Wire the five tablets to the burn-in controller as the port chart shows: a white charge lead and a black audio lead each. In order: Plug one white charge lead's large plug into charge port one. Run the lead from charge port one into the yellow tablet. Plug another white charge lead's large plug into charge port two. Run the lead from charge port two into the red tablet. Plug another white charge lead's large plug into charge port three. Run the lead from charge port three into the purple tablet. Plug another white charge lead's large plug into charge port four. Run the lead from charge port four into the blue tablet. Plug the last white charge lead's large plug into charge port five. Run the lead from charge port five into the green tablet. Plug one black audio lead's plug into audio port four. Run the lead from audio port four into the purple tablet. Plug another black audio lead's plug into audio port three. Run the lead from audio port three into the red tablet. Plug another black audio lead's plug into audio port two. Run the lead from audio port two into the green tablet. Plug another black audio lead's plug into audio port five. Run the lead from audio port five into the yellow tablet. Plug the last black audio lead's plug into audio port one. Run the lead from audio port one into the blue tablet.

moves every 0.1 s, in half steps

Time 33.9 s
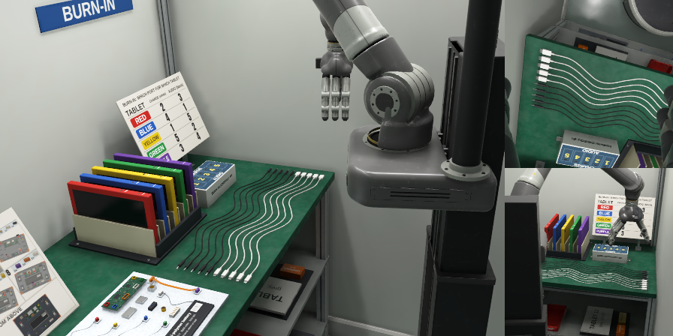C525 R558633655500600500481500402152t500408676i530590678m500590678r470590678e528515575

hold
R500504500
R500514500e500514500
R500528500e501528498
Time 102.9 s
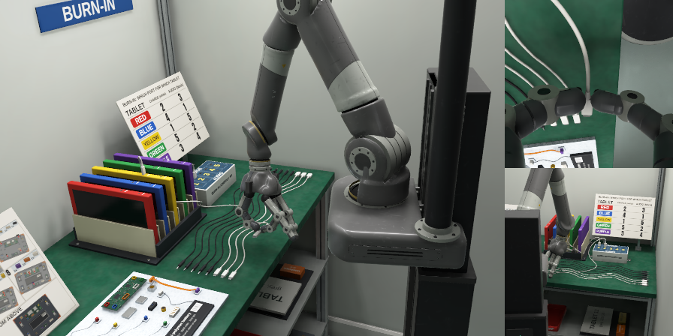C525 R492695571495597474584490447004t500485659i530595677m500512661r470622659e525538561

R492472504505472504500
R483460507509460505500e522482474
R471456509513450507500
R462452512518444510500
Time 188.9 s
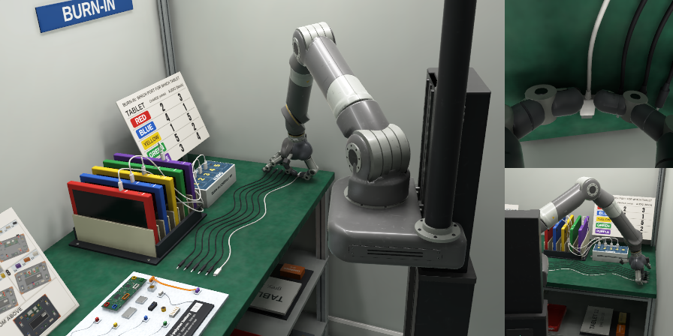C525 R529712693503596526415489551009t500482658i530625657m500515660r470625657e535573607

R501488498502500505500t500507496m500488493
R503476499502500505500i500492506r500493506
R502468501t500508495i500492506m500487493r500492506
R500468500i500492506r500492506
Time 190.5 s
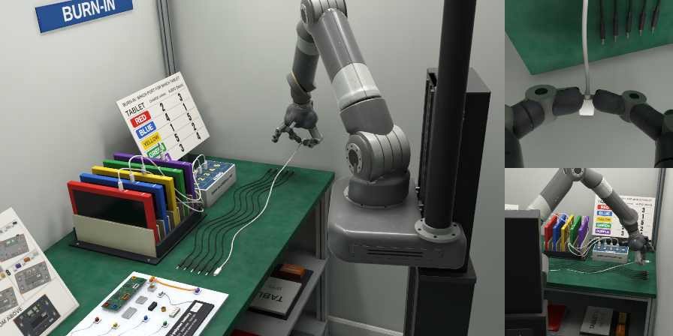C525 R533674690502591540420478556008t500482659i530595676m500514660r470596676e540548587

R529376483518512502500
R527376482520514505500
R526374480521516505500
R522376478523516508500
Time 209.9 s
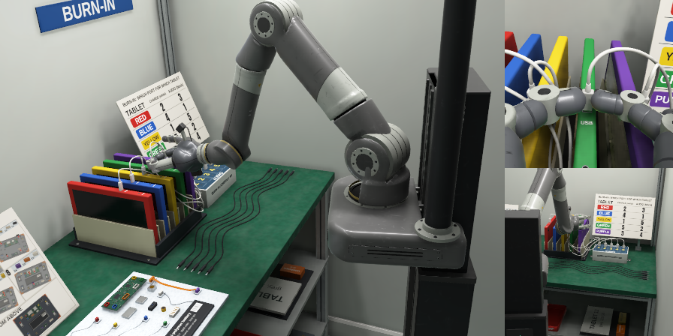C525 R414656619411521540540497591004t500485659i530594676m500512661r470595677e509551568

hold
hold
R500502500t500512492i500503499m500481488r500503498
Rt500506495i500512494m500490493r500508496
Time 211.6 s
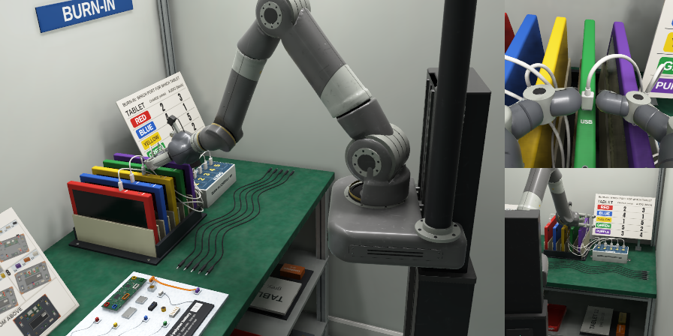C525 R413656619418543538541498591013t500481658i530625657m500517660r470626656e513544560

R495492502484502461500
R496494501484502461500
R499496504485502463500
R498496506487502464500
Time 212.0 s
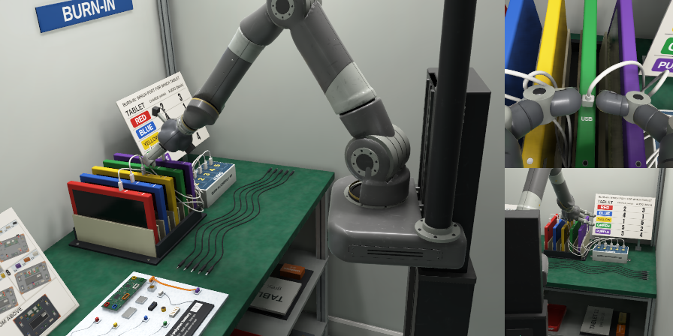C525 R412655619435568532541496591013t500481658i530625657m500517660r470625657e520540560

R495496507487502464500
R494496504485502463500e501522545
R495496502485502465500e481524525
R495498496489500477500
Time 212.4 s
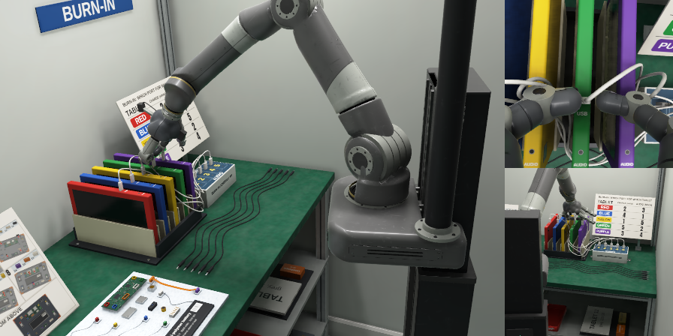C525 R412654621456586526542494591013t500481658i530625657m500517660r470625657e520544569

hold
hold
R500502500498500499500t500500499
R500502500
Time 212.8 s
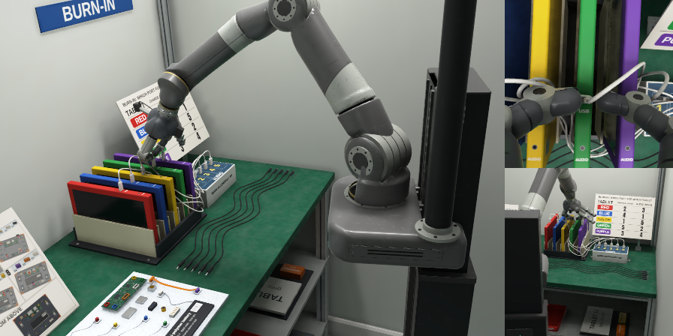C525 R412654620459588524541495591013t500481658i530625657m500517660r470625657e519545570

hold
Rt500502500m500498500
Rt500504500m500495500
hold
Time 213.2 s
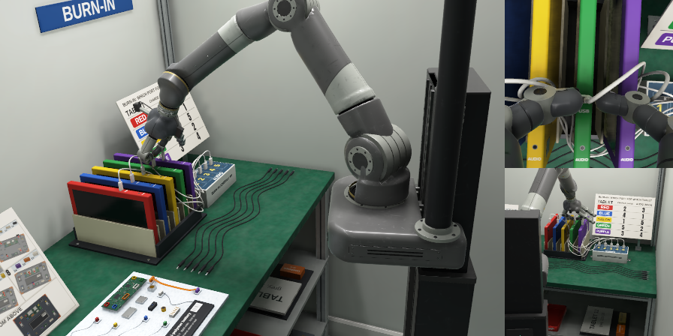C525 R412654620459588523541495591010t500483657i530625657m500515660r470625657e519545570

Rt500504500m500495500
Rt500504500m500495500
Rt500502499i500499501m500494497r500498501
Rt500508495i500496504m500485491r500493506
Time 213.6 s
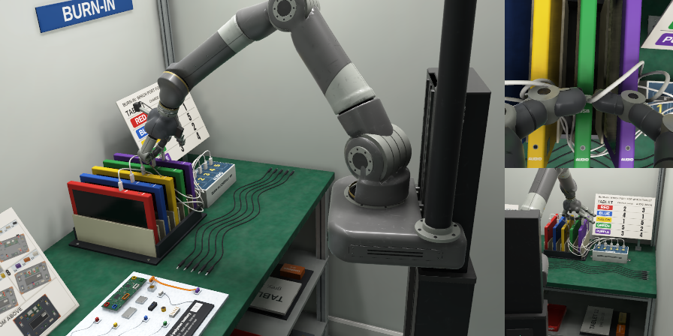C525 R412654620459588523541495591005t500485658i530625657m500513661r470624657e519545570

Rt500514492i500492507m500477485r500493506
Rt500514491i500491507m500477485r500492506
Ri500492507r500492506
Ri500492506r500492506
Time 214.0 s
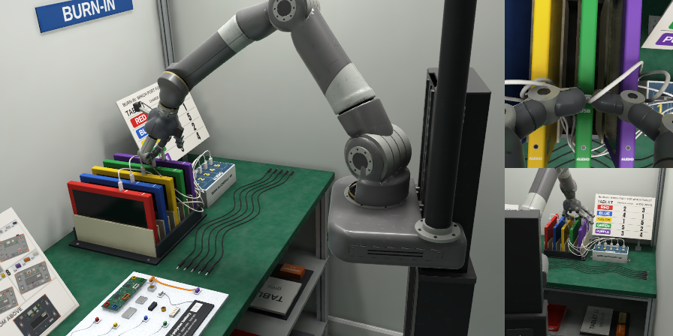C525 R412654620459588523541495591004t500485658i530616664m500512661r470616664e519545570

Ri500492505r500492505
Ri500492505r500492505
R500506500i500493504r500492505
R500510500i500492504r500492505
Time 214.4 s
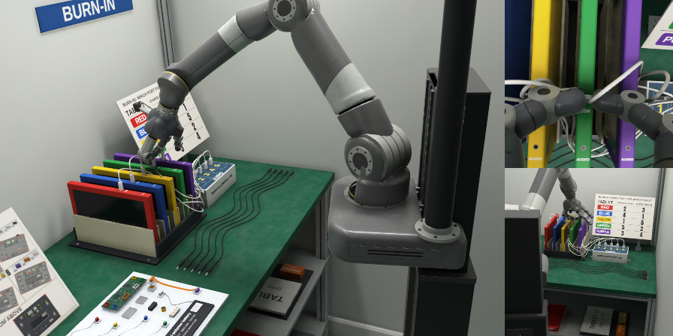C525 R412654620459588523541495591004t500485658i530607671m500512661r470606671e519545570

R500516500t500514491i500493504r500492505
R502520501i500493504r500493503
R502522501i500494503m500476485
R502522501
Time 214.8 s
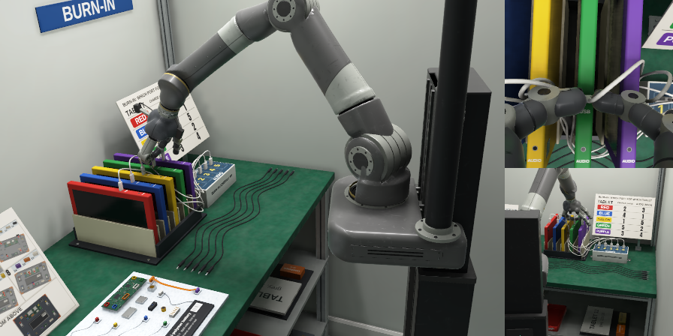C525 R412655620459588523541495591004t500485658i530598675m500513661r470597675e519545570

R502522501r500498501
R500524500
R502512501
R502502501
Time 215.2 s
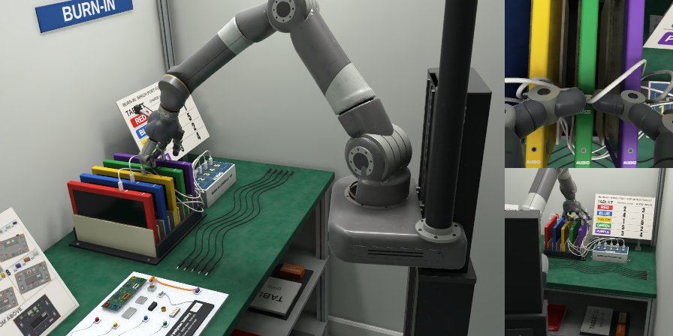C525 R412656620459588523541495591004t500485658i530596676m500512661r470595676e519545570

R499500502
hold
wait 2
R500498500t500515491i500499500
Rt500512493i500504498m500481488r500505497
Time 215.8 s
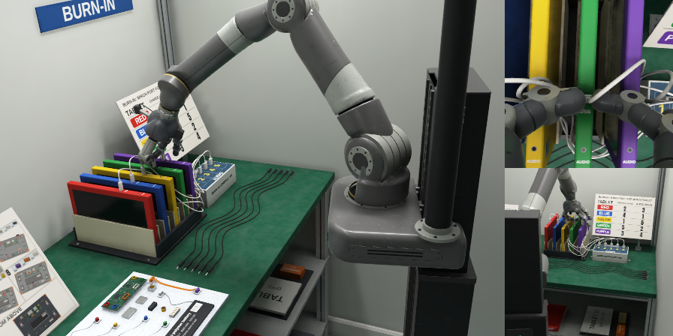C525 R412656620459588523541495591004t500485658i530596676m500512661r470595676e519545570

R500496500t500505496i500517491m500492494r500517491
Rt500499499i500522486m500502499r500524485
R502494501t500497499i500524484m500504499r500520487
R504494499i500516488m500505499r500515488
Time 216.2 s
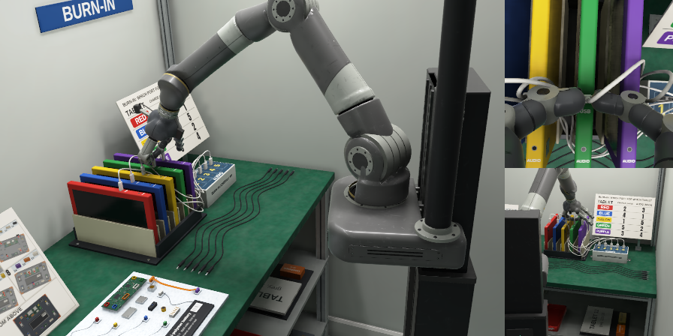C525 R412655620459588523541495591005t500484658i530612667m500512660r470613666e519545570

R513498494t500497500m500504500r500509493
R523500489m500501500
R533496484t500499500
R543490481t500501500i500501499
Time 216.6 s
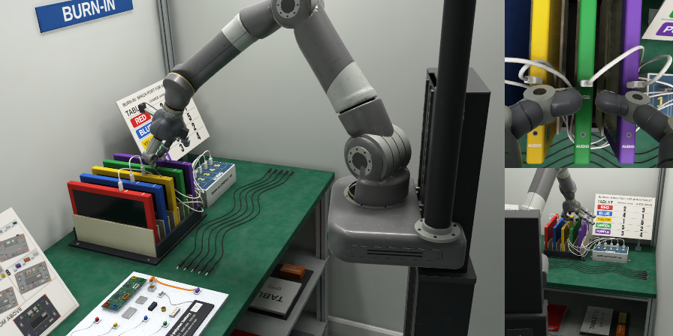C525 R416655618459588523541495591012t500481658i530624658m500516660r470625657e522542568

R543480485503496492500t500501500
R544474496505492485500
R557474512506486477500i500502498
R575480528505480468500
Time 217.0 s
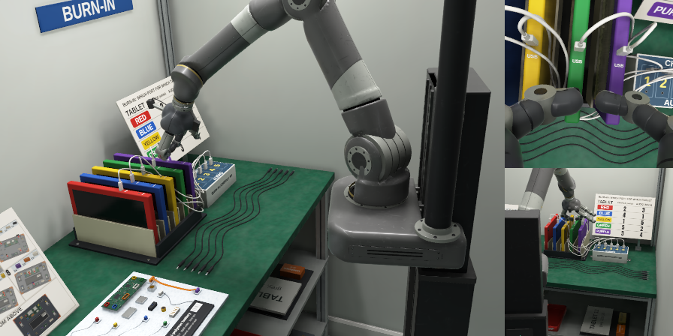C525 R428650617467591524535488593010t500482658i530623658m500516660r470625657e529537563

R587488549504474465500
R593502562502470465500
R594512571499468466500
R593518575498468470500
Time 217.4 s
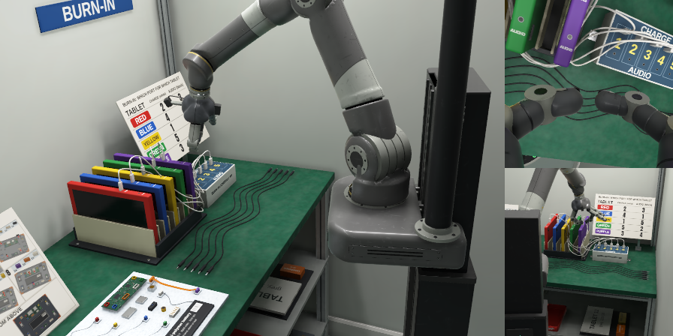C525 R449649629485597521509480598010t500482658i530623659m500516660r470625657e533538567

R589524578496468475500
R589530578495468477500e520522552
R589532580496466482500e525524555
R587534579495466485500
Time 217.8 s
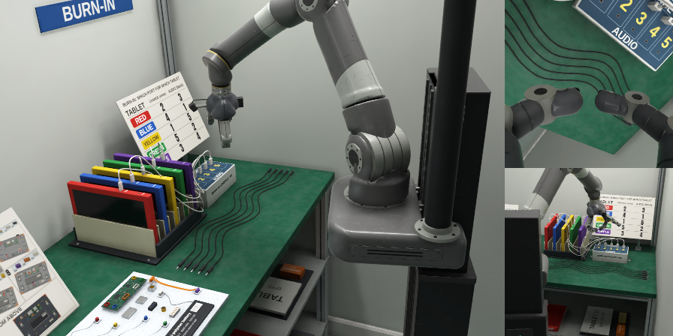C525 R469655646497599516480484597010t500482658i530623659m500516660r470625657e538542578

R587538579494466487500
R585540578495464490500
R582542580494464492500
R583544578495464496500
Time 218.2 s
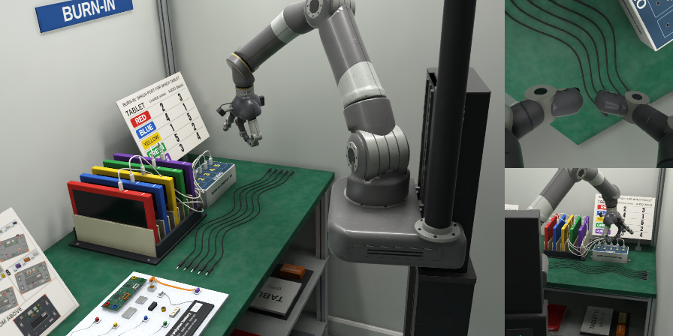C525 R488664664501599510454491588010t500482658i530623659m500516660r470625657e544549590

R581550577496464499500e546546556
R581552577496464499500e550554558
R579554578496462501500
R577558576496462505500
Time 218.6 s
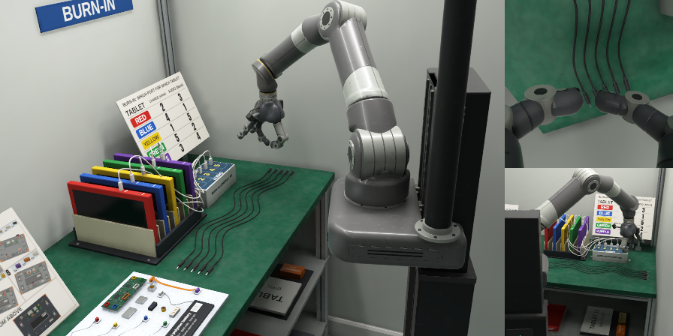C525 R506676681499600506430495571010t500482658i530623659m500516660r470625657e554562603

R574564573497464508500
R570568567497466508500
R556568553499468508500
R539562539500474506500
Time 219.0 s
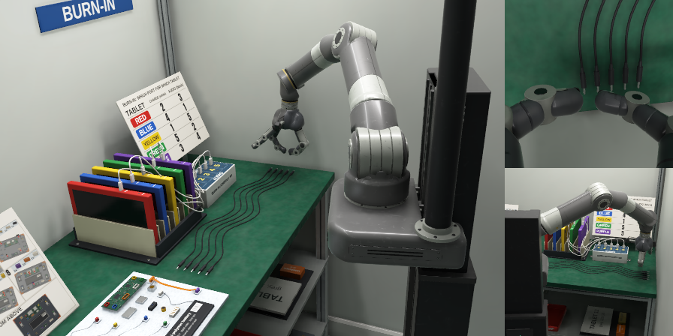C525 R521691696492600502414492550010t500482658i530623659m500516660r470625657e564578614

R524548523501482504500
R511536510501488504500
R503520503
hold
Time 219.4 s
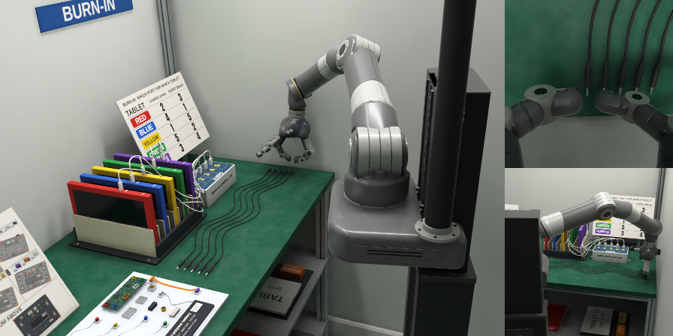C525 R524699699489599500410490541010t500482658i530623659m500516660r470625657e567586617

hold
hold
R496520492i500502498
R491540484t500502499i500501499m500497499r500499501
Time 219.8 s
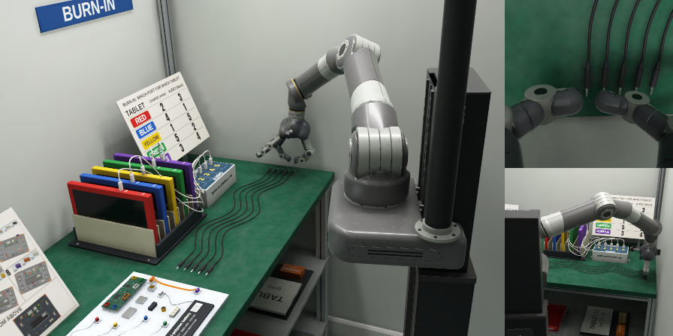C525 R524701698489599501410490542010t500482658i530623659m500516660r470625657e567587618

R488550481t500499500i500502498m500500501r500500499
R489546483t500502499i500501499m500496498r500499501
R495534490502500501500t500499500i500503497m500500501r500500499e504514506
R499522496t500501500i500504496r500504497e507512505
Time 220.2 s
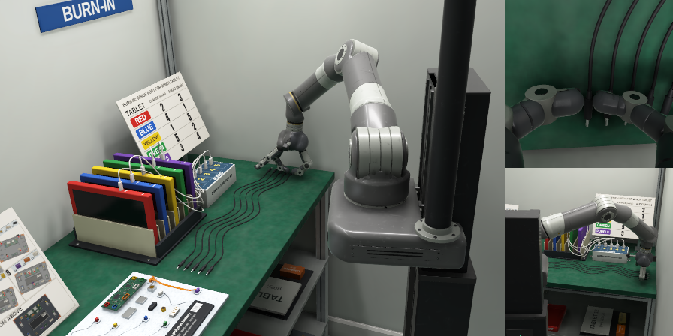C525 R521710695489599501410490542007t500483657i530621660m500513659r470622660e566590619

R501512498t500500501m500501501r500503497
R500504500
R508502496i500505496r500501499
R518502491i500503497
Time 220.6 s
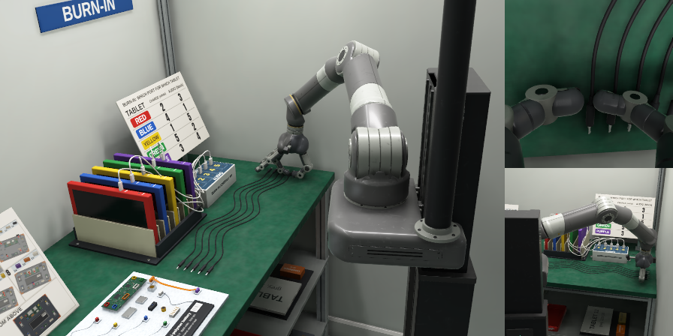C525 R522712695489599501410489542008t500483658i530622659m500514660r470625657e567591619

R522500491i500503497
R520500490i500501499
R513500494
hold
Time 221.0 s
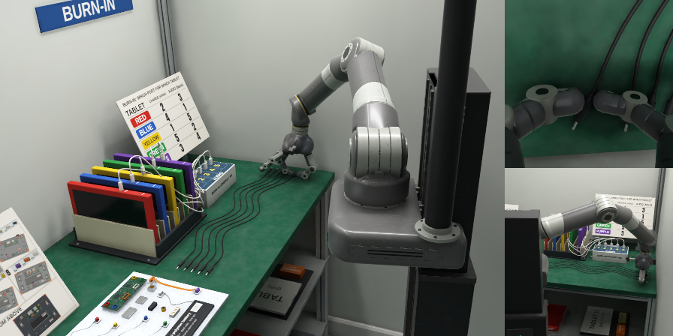C525 R526712693489599501410489542008t500483658i530625657m500514660r470625657e570589618

hold
hold
hold
R501502503501510496500
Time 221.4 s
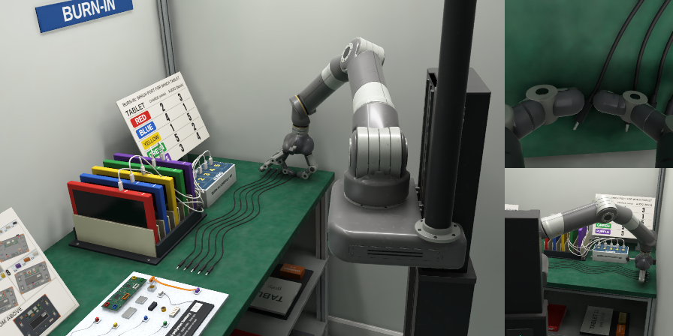C525 R526712693489599501410489542008t500483658i530625657m500514660r470625657e570589618

R501502504502518494500
R500502506502522494500
R500502506503522497500
R502500507503522497500
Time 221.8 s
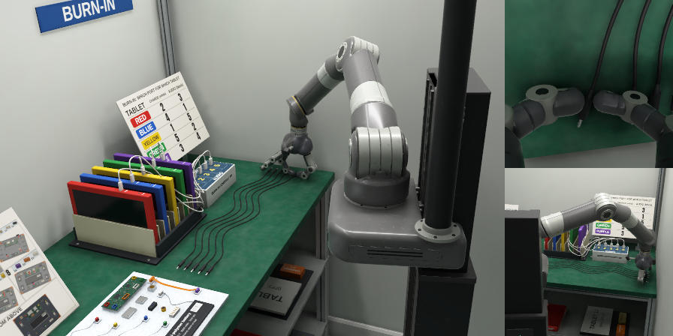C525 R527712694493600504417492555008t500483658i530625657m500514660r470625657e566587618

R501502504502520494500
R501502503
hold
R500500500500500500500
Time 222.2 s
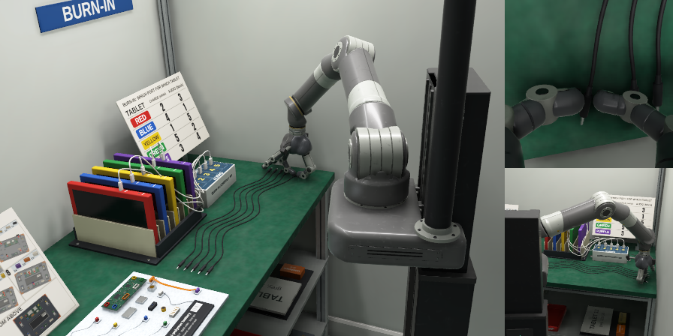C525 R527712695496600506422493563008t500483658i530625657m500514660r470625657e564586618

Rt500499501
Rt500504501m500496500
R500502500t500505500m500495500
Rm500495500
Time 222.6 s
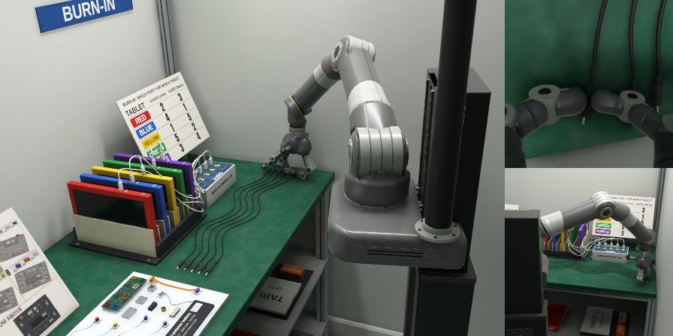C525 R527712695496600506422493563002t500486658i530625657m500512661r470625657e563586618

Rt500499500m500499500
R500502500t500502498i500497502m500495496r500498502
R500502500503498503500i500495504r500495504
R501500498506498506500i500494505m500494497
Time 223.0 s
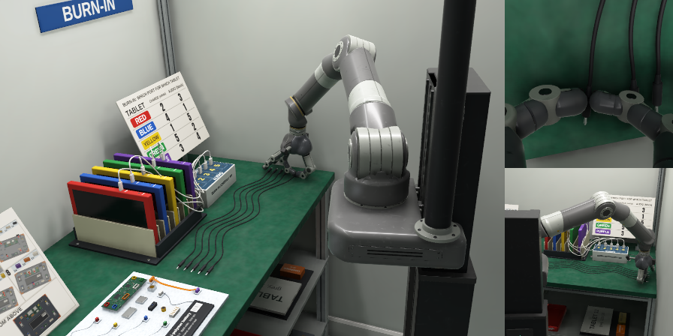C525 R527712695494600507422491562001t500486657i530622659m500511659r470622660e564586618

R503488499504500506500m500495498
R502476501502500505500t500503499i500496503r500497503
R500468500i500497503m500494497r500496503
R501468498t500504498i500496503r500495504
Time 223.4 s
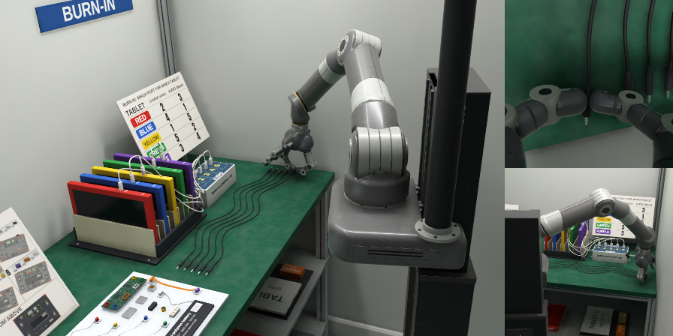C525 R527707695491599509422488562001t500486658i530618663m500510660r470617663e567582616

R500480500t500505498m500493497r500498501
R500494500i500499501m500492496r500497502
Rt500505497i500498501m500491495r500497502
Rt500506497i500497502m500490495
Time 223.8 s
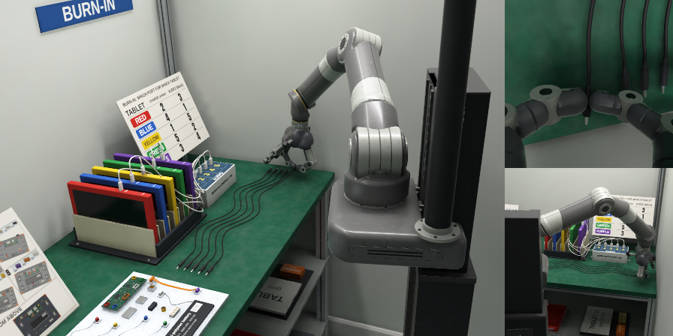C525 R527706695491599509422488562001t500486658i530614665m500510660r470614666e567581615

R500496500t500507496i500499501m500489494r500497502
R501474498503502497500i500497502r500497502e503482492
R503446497505502493500t500508496m500488493r500497502e498460480
R509416493507500492500t500508495i500499500m500487492r500497502
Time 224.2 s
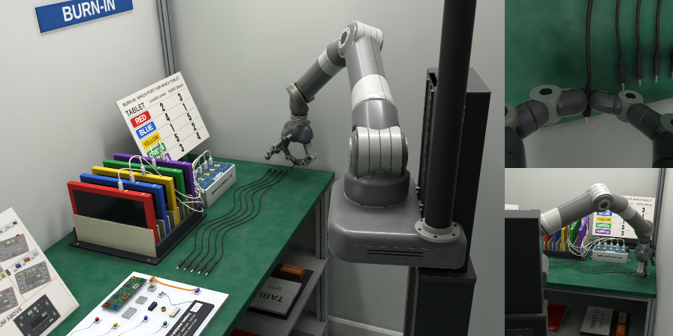C525 R528697694495599511422489562000t500487658i530611668m500510660r470611668e567576613

R514396490510500489500t500509495i500499501m500486492
R522382485511502487500i500497502r500498502
R526374480512502483500m500485491r500498502
R531372477515502482500t500510494i500498501m500484490r500497502
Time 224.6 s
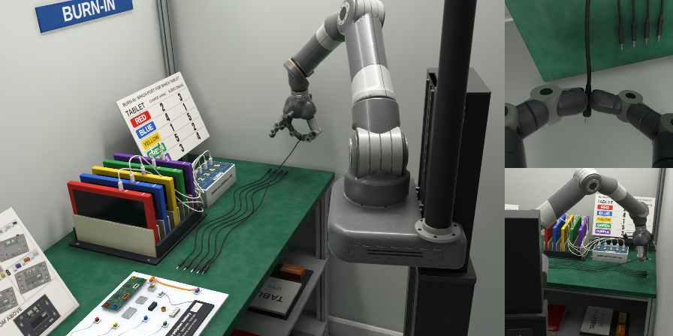C525 R533671691505597522422490562000t500487658i530608669m500510660r470609669e565557600

R530374475515504482500i500498501m500483490r500499500e486420419
R533376473518504479500e485426414
R533376471522504478500t500511493i500497502m500482488r500498501
R528376468525506477500t500512493i500496502m500481488r500496502
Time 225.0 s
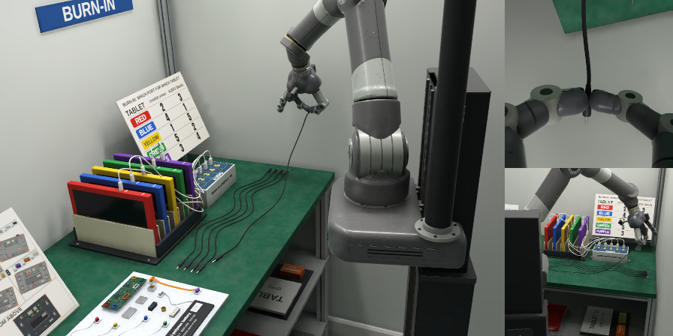C525 R541643685520591537422491563000t500487658i530606671m500510660r470607670e561539580

R521378463529506478500
R506386460537504479500t500513492i500497501m500480487r500496502
R487400457543504479500i500498501m500479486
R448440461544502490500
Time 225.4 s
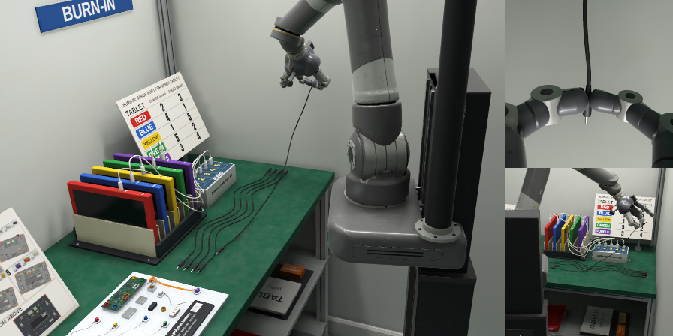C525 R540619677533573561423483561000t500487658i530603672m500510660r470602672e556528556

R414484468542498502500t500514491i500498501m500478485r500498501
R396518476531494515500i500497502m500477484r500497502
R390540481517488529500
R396550487504486542500t500515490i500497502m500476483r500497502e500504513
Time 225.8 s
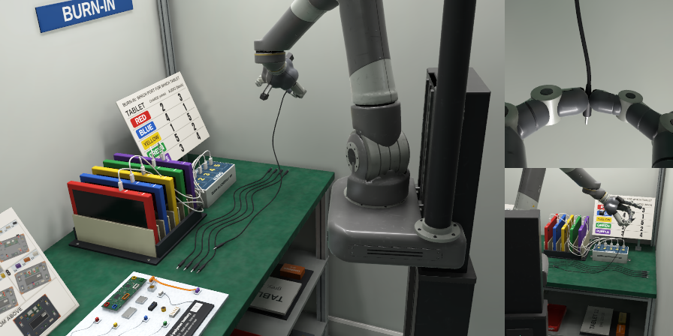C525 R517624672518563575425460552000t500487658i530600674m500510660r470600674e552527551

R405556492494486549500
R416558498487488555500i500497501m500475482r500497501
R423556501482488557500t500516489m500474481r500497501
R442544501483490549500i500497501r500497501
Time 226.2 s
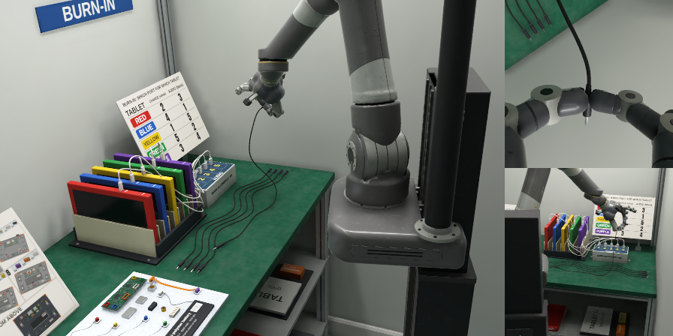C525 R499636671485571569441438552000t500487658i530597675m500510660r470596675e553529557

R461532503486494540500
R468528501488494534500
R469526504489494530500
R476526502489496526500e480510516
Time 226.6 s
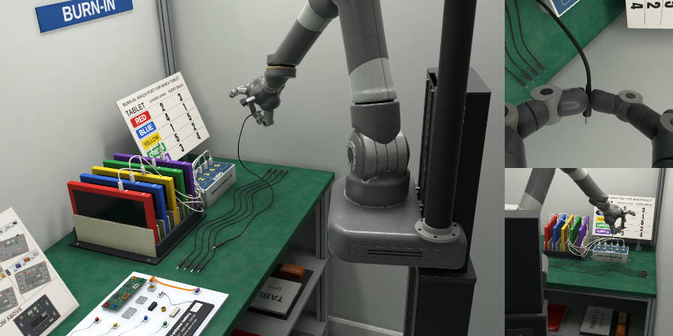C525 R491642672466571562456430556000t500487658i530596676m500510660r470596676e554531562

R482520504491498525500e473508510
R482516502493500521500e485508514
R486514504493500519500e495508521
R486516504493498521500
